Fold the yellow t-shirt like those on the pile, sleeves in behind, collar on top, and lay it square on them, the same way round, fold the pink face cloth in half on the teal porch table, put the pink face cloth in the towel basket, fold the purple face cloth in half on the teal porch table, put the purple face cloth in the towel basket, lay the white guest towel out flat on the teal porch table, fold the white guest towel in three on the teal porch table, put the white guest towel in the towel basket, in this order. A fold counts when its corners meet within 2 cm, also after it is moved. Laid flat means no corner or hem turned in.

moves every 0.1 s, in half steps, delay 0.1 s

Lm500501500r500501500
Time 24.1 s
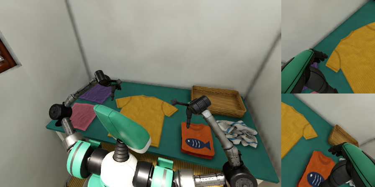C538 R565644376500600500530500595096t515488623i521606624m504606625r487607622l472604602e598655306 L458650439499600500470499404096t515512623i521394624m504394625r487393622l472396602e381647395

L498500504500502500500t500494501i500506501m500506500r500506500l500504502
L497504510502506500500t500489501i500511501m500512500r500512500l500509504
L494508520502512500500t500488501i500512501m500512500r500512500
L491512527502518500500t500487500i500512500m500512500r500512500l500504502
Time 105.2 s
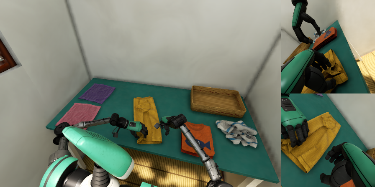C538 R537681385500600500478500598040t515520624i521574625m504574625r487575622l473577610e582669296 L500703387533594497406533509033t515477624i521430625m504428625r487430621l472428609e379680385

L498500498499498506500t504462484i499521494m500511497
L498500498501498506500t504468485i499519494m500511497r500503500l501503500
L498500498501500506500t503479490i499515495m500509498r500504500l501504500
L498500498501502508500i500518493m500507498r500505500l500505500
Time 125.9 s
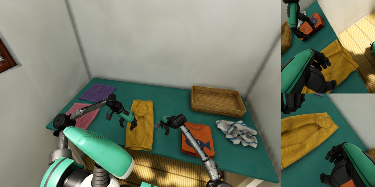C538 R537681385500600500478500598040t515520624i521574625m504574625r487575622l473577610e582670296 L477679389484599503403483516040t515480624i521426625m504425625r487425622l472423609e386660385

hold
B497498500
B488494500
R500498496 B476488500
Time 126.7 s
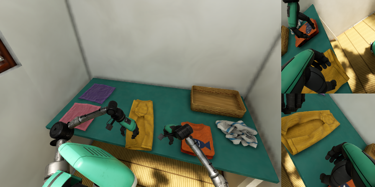C538 R542681362500600499478500598040t515520624i521574625m504574625r487575622l473577610e586670273 L482679367483599503403483516040t515480624i521426625m504425625r487425622l472423609e390660363

B448472500
B452474500
B459478499
B468483499
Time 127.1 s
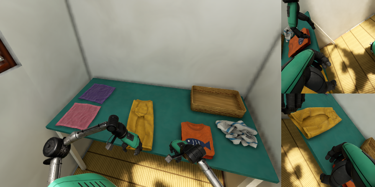C538 R546681339499600500478500598040t515520624i521574625m504574625r487575622l473577610e590670250 L487679343483599503403483516040t515480624i521426625m504425625r487425622l472423609e395660340

B480490499
hold
hold
hold
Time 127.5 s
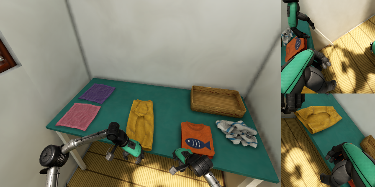C538 R547681333500600500478500598040t515520624i521574625m504574625r487575622l473577610e591670244 L487679338483599503403483517040t515480624i521426625m504425625r487425622l472423609e396660334

hold
hold
hold
hold
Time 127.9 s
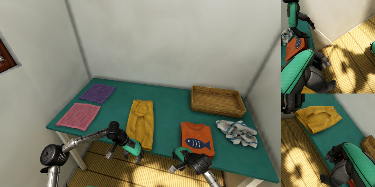C538 R547681333500600500478500598040t515520624i521574625m504574625r487575622l473577610e591670244 L487679338483599503403483517040t515480624i521426625m504425625r487425622l472423609e396660334

hold
hold
hold
R496500502502500500500t500496500i500504500m500504500r500504500l500503500 L496498504500496498500t500504500i500496500m500497500r500496500l500496500
R491500507504500500500t500490500i500509500m500509500r500509500l500507500 L491500509501494494500t500510500i500490500m500491500r500491500l500491500
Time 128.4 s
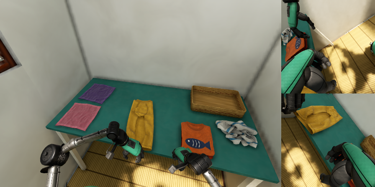C538 R547681334500600500478500598040t515520624i521574625m504575625r487575622l473577610e591670244 L487679338483599503403483516040t515481624i521426625m504425625r487425622l472423609e396660334

R487500511508500501500t500485500i500514500m500514500r500514500l500513499 L487500513501490490500t500515500i500486500m500486500r500486500l500486499
R485502515510500503500t500485500i500514500m500514500r500514499l500513498 L484498519501486488500t500514500i500486500m500486500r500486500l500487498
R482502516512500503500 L480498522503482486500
R478502520514500503500l500504499 L478500526503480484500
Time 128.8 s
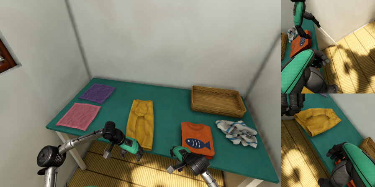C538 R544681336498600505478494597071t515504624i521590625m504590625r487590622l473592608e591671245 L485679341490600503401490508071t515496624i521410625m504410625r487409622l472408608e389662333

R476504522514500501500 L476500526504480482500t500502500l501500500
R476506520514500503500 L478500526502480482500
R478506520516500503500 L480500524502478482500
R480504520516500503500 L482502524504478482500l500499500
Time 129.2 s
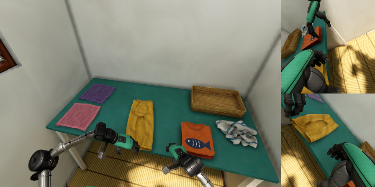C538 R539682342496598517479482596076t515501624i521592625m504592625r487593621l473593608e591672246 L480680348504600504401505490076t515499624i521408625m504408625r487407622l473407608e379666329

R480506520516500503500 L482500522504480482500
R478506518514500503500 L482502520501480484500
R478506518514500503500 L484502521501478484500
R480506518516500503500 L486502521504478482500
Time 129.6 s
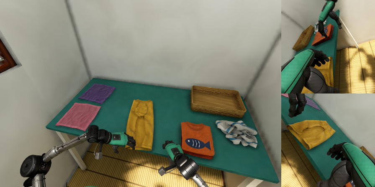C538 R534684346494596526479473594076t515501624i521592625m504592625r487593621l473593608e591674247 L477680352514599508404516476076t515499624i521408625m504408625r487407622l473406607e371669324

R480508518516500503500 L488504519504480482500
R480508516514500501500 L490504519502480482500
R480508516514500501500 L492502517502480482500e474502478
R480508516516500503500 L495504516503478484500
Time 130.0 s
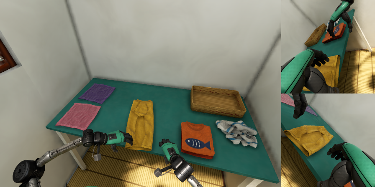C538 R530685351492592538480461590076t515501624i521592625m504592625r487593621l473593608e591676248 L475681357527595513413530461076t515499624i521408625m504408625r487407622l473406607e364671319

R478510518514500503500 L499506516507478487500
R478510520512500503500 L500510518509478487500
R476512522512500503500e497506516 L500512520509478487500
R476514522512500503500 L500516520511478489500
